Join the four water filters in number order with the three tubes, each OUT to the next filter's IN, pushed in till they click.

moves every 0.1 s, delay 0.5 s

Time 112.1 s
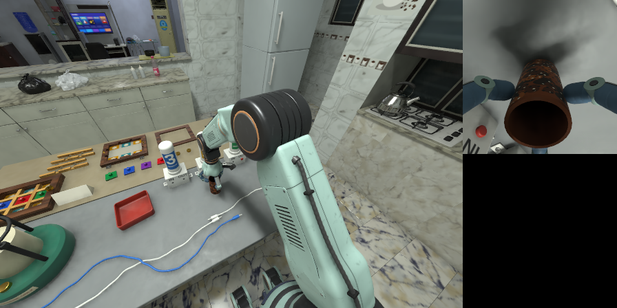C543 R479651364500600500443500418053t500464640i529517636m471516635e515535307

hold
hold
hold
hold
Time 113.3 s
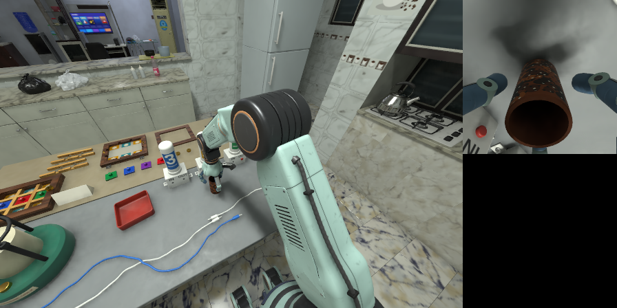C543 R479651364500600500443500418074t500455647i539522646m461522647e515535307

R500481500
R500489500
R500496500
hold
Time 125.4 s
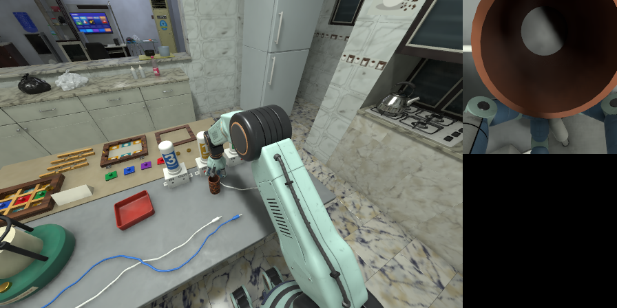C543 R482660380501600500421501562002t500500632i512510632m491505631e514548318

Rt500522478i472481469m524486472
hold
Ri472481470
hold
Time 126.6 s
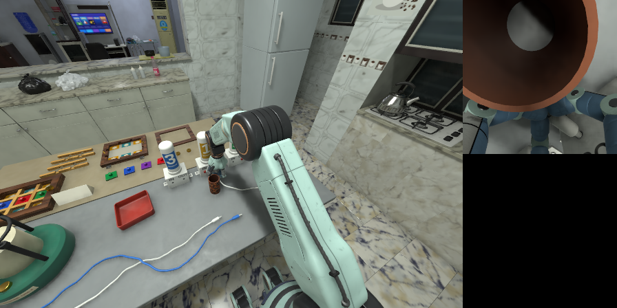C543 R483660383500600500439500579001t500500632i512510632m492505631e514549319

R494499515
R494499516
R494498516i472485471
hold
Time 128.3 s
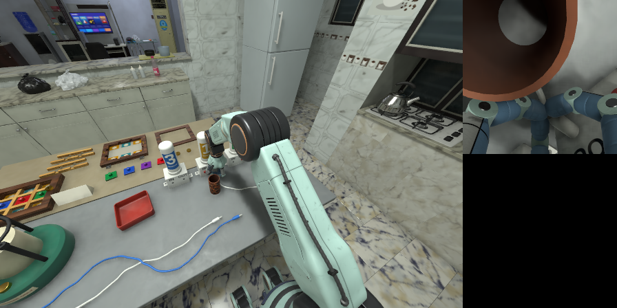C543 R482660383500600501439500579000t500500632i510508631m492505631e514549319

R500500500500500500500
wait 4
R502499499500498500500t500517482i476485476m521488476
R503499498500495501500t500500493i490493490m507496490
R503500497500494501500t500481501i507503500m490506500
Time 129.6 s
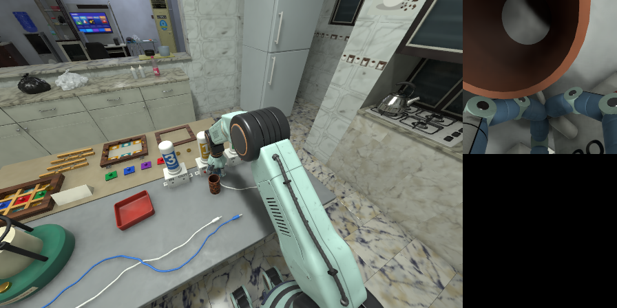C543 R482660383500600501433499574003t500497630i512506630m490505629e515549319

R502489496t500502500
R503480492
R506469491500501500500
R507462490500503500500
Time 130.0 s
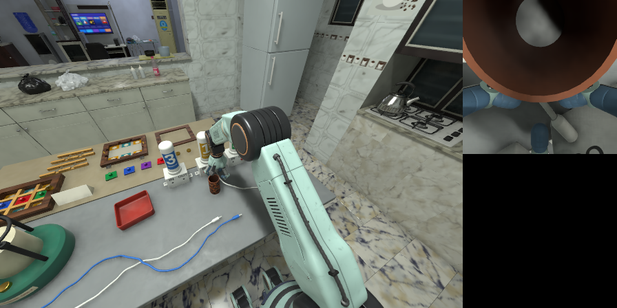C543 R483660382500600500425500566041t500471633i525514633m477513632e515549319

R508460481499505500500
R508465470499507500500
R507480455500508500500
R506495444500508499500
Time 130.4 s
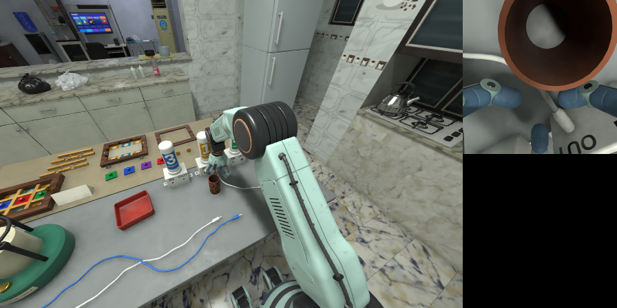C543 R484654380500600501423500564039t500473633i523514633m476513632e516545316

R503507440499508499500
R499515440499508500500
R494522446499508500500
R492528450499507500500
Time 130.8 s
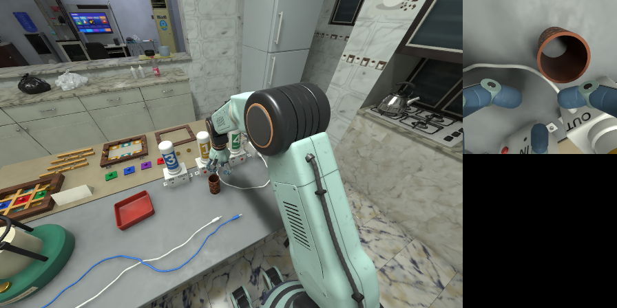C543 R488638367500600501430499572038t500473633i523514633m476513632e522529302

R491527460499506500500
R492523469499505500500
R494518477500503500500
R496512485
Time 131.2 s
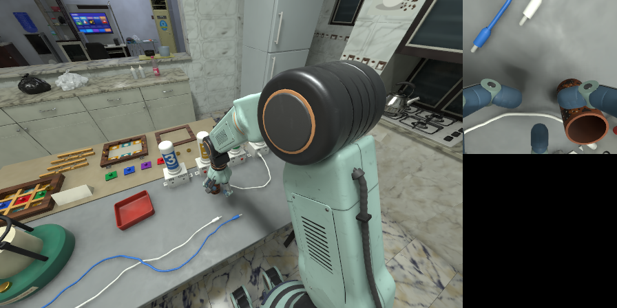C543 R487644341500600501440499580038t500473633i523514633m476513632e523521290

R498506492499501500500
R499502498
hold
hold
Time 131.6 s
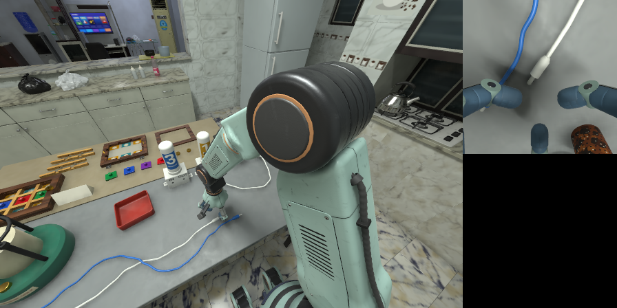C543 R484654327500600501446500584038t500473633i523514633m476513632e520522289

R496509501500498500500m501500500
R493518501500496500500t500502499i497498499m504498499
R494522501500496500500t500500499i500499500m501500500
R496521500500497501500t500502499i497498499m503499499
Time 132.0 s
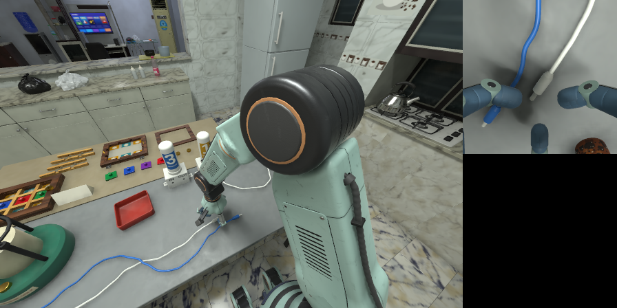C543 R484656325501600500446500584038t500473633i523514633m476513632e519523289

R498516500500498501500t500499500i500500501m500500501
R499509501t500502500i497499499m503498499
R498505504501496500500t500501501i501501501m499500501
R495501507501492500500t500501501i501501500
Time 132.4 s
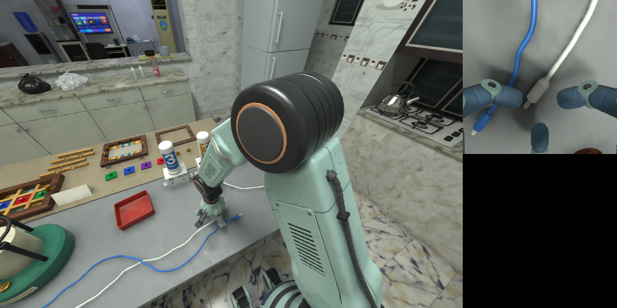C543 R482662325501600500443500582035t500474632i522513632m478512632e515527293

R493500509500490500500
R492500511500489500500
R492500511500489500500
R494499508500491500500
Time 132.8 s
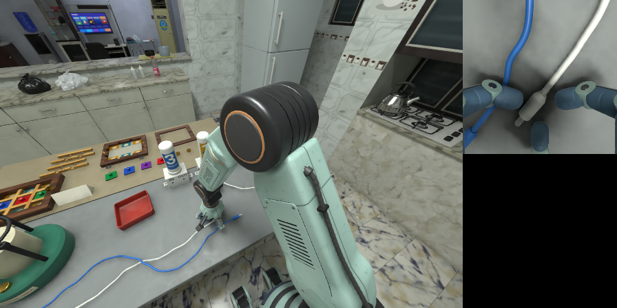C543 R481667325500600500441500581033t500474632i521512632m480512632e512529296

R496496503500495500500
R497492498
R498489495
R498488494
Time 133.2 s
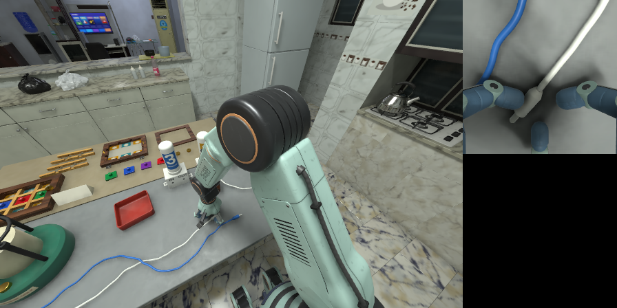C543 R478667330500600500429500570035t500475633i522513632m478512633e511531298

hold
R500498499
hold
hold
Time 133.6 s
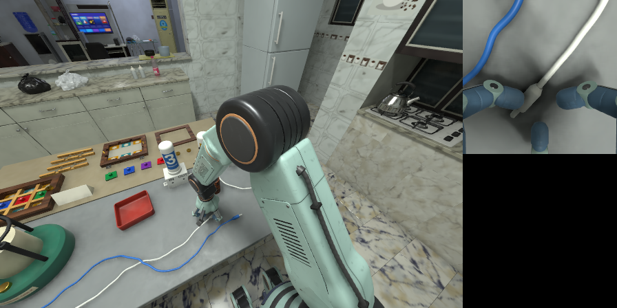C543 R476664330500600500425500566035t500475633i522513632m478512633e511530296

R498502496500501500500t500501500m501500500
R497505494500502500500i499499500
R498510495500502500500
R500513498500503500500
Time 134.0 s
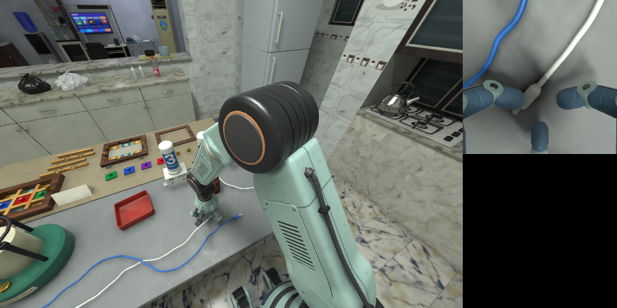C543 R475662329500600500425500566035t500475633i522513632m478512633e512529295

R500512500500503500500
R500509500t500505500i496498500m504497500
R500506500
R500505500i496498500m505497500
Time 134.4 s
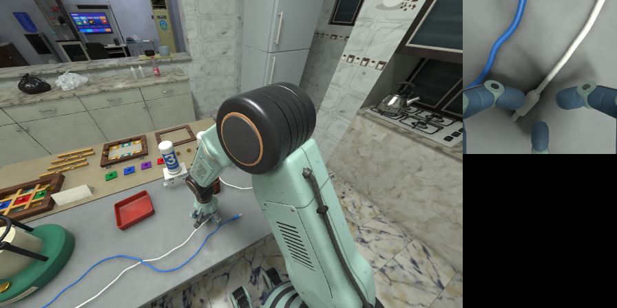C543 R475664328500600500426500567033t500475633i522513632m479512633e511529295

Rt500503500i496498500m505497500
Rt500503500i496498500
R500503500t500503500i496498500m504498500
Rt500498500i496498500m500500501
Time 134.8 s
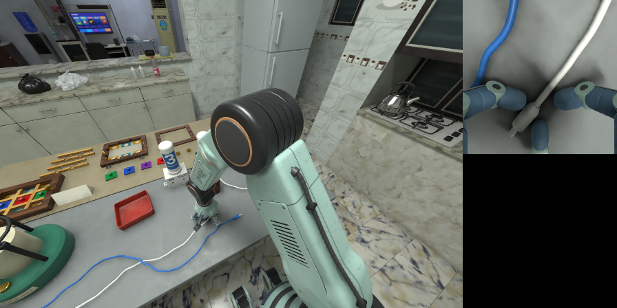C543 R475668327500600500428500569028t500478633i520511632m481511633e509532297

Ri496498500
Rm499500500
Ri497498501
Ri497498501
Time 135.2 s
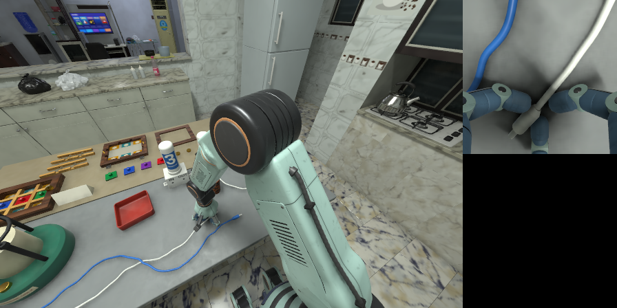C543 R474669327500600501428500569018t500482632i515509632m486508632e508533298

Ri497498501
Ri497498501
Ri497498501m500501501
Ri497498501
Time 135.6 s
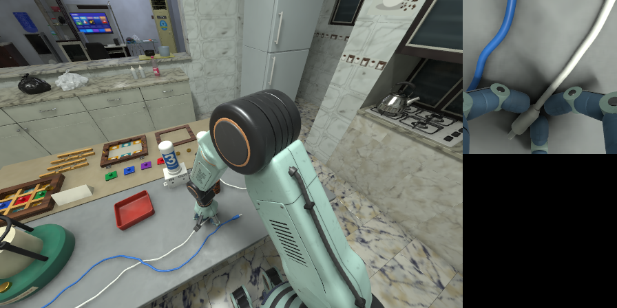C543 R474669327500600501428500569016t500481632i511507632m486508632e508533298

Ri497498501
Ri497498501
Ri497498501
Rt500500501i501500501
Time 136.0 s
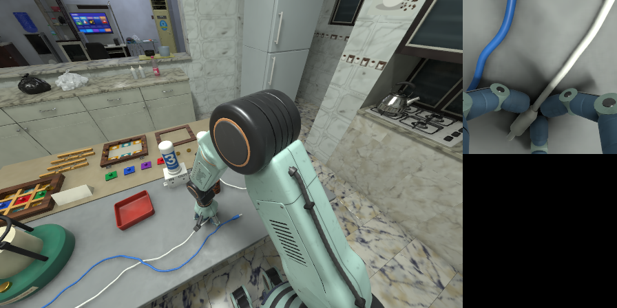C543 R474669327500600501428500569013t500480632i507504632m486508632e508533298

Rt500504499i498498498m504499498
R502499500t500512494i488493488m514493490
R502494501t500519487i479488476m523487479
R506487505t500521485i476486471m523486477
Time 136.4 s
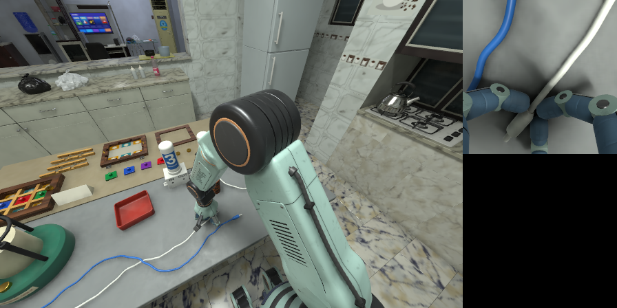C543 R474669327500600501428500569011t500481632i503502632m486508632e508533298

R512482509t500517488i478487477m518489483
R520481514t500513492i482489484m514491488
R528484518t500510495i485491489m510493492
R534488521500496500500t500511494
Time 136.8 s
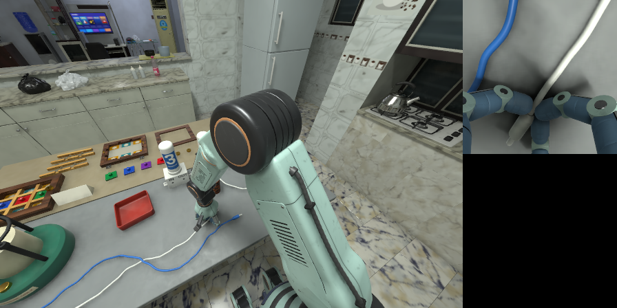C543 R475668327500600500428500569003t500485631i503502630m492506629e509532297

R537491522500489500500t500511494
R539492523500481500500
R539493524500475499500t500512493i484490486m512492490
R538494526500472499500t500515490i481488482m515490486
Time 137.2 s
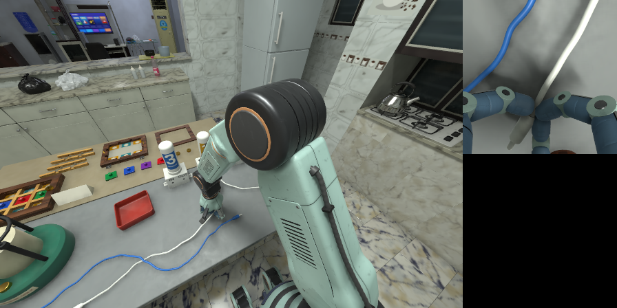C543 R482661332500600501428500569002t500485631i503502631m493506630e514528296

R535494529500470499500t500517488i478487478m517489483
R529496533500469500500t500519486i476485474m520487479
R524498538500468500500t500521484i474484470m522486476
R514502542501468499500t500522481i472483466m524485472
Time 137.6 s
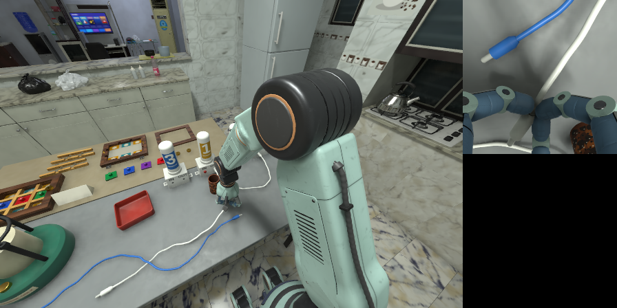C543 R500657343499600500412499548003t500485632i503502632m492506631e524525297

R505504544501469499500t500523482
R498507543500471500500
R494508541500473500500
R491509535501479500500
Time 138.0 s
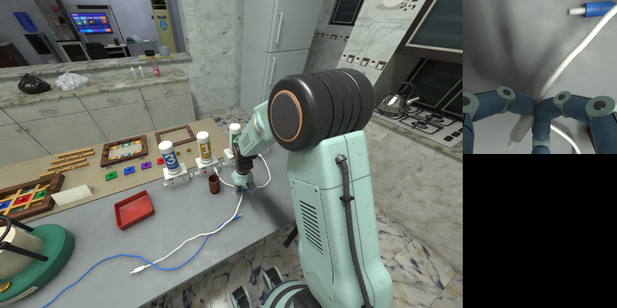C543 R513655358499600500400499504002t500486632i503502632m493505631e530528303

R490508528501486500500m524484471
R492506520501492500500
R494504514
R496502508t500523481
